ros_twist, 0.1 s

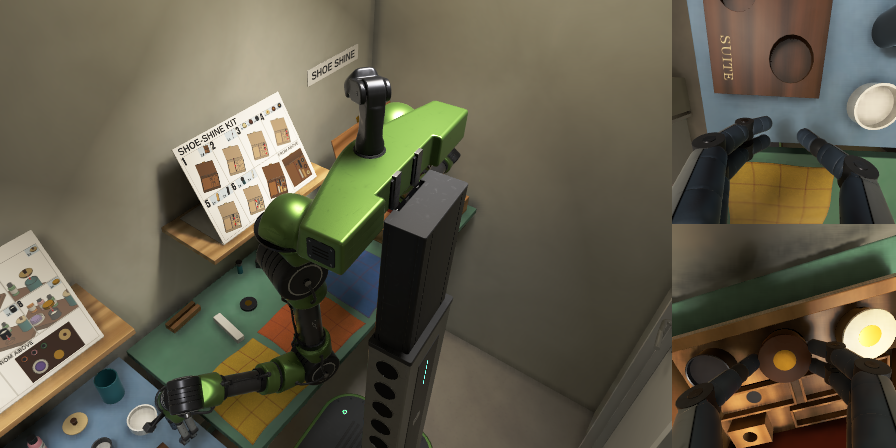R 197 -834 889, -3 -3 -100, -97 25 3, 49, tips 0 -34 145, 12 33 146, -12 32 146. L 276 475 942, 0 5 -100, 99 -12 -1, 27, tips 0 23 145, 12 -21 146, -12 -22 147. Base. Camera -427 843 2240, 41 -64 -66, -84 -54 0

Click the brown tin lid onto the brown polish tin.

right_twist: {linear: {x: -0.001, y: 0.002, z: 0.022}, angular: {x: 0.00, y: 0.00, z: 0.00}}
right_gripper: {position: 0.035}
right_thumb: {thumb_x: 0.000, thumb_y: 0.000, thumb_z: 0.000}
right_index: {index_x: 0.000, index_y: 0.000, index_z: 0.000}
right_middle: {middle_x: 0.000, middle_y: 0.000, middle_z: 0.000}
left_twist: {linear: {x: 0.000, y: 0.000, z: 0.000}, angular: {x: 0.00, y: 0.00, z: 0.00}}
left_gripper: {position: 0.027}
left_thumb: {thumb_x: 0.000, thumb_y: 0.000, thumb_z: 0.000}
left_index: {index_x: 0.000, index_y: 0.000, index_z: 0.000}
left_middle: {middle_x: 0.000, middle_y: 0.000, middle_z: 0.000}
cmd_vel: {linear: {x: 0.000, y: 0.000}, angular: {z: 0.00}}
